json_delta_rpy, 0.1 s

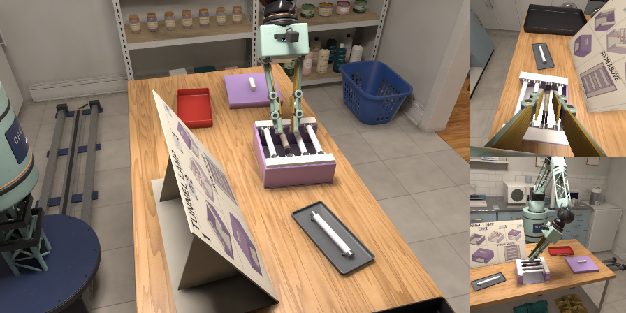R 877 -297 129, -7 -57 -82, -99 12 0, 26. Camera 564 -1069 697, 17 75 -64, 97 -23 -1

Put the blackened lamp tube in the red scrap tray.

{"arm": {"position": {"x": 0.1, "y": -0.3, "z": -4.9}}}
